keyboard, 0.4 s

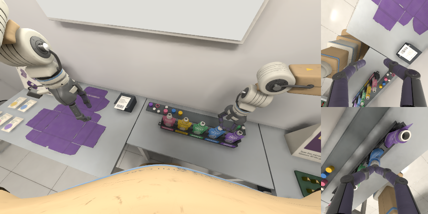R 323 511 239, 0 100 0, 40 0 -92, 0, tips 0 -8 145, 0 8 144. L -276 345 222, 0 100 0, -32 0 95, 40, tips 0 29 146, 0 -28 146. Base. Head 0 55. Camera 685, 0 82 57, 100 0 0

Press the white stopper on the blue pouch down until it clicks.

R> r6 w1 thumb 0 22 -23 index 0 -27 -35 L> w1
